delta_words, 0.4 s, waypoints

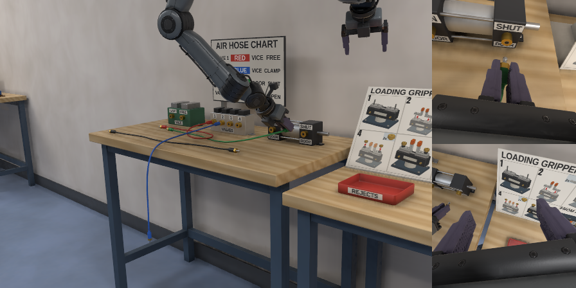R 444 24 1332, 28 75 61, 93 -6 -35, 94. L 245 294 1539, 62 61 50, 63 0 -78, 14. Base. Camera 1230, -1 22 98, 100 4 0

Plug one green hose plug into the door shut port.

R right 0 L right 33 down 26 away 17 ccw 6 close 14 B500500500
